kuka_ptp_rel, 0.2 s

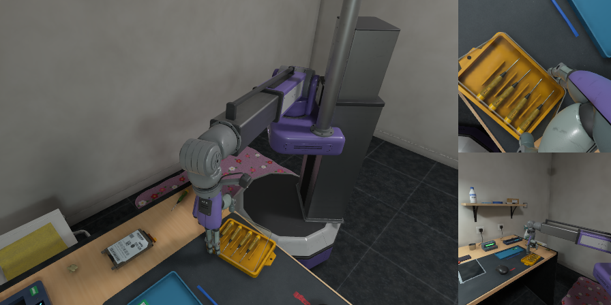R joints -65 98 257 4 -106 5, 298 624 76, -38 -61 -70, 30 64 -71, 93, tips 19 30 112, 28 137 95, 4 144 103, -10 40 106, -18 32 71. Torso joints 444. Camera 283 1109 625, 3 -81 -58, -100 -4 1

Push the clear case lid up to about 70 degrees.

PTP_REL {A1 0.13, A2 0.69, A3 13.0, A4 0.00, A5 -0.71, A6 -0.07}
GRIP(82.8)
SET_index({index_x -1.8, index_y 4.7, index_z -5.1})
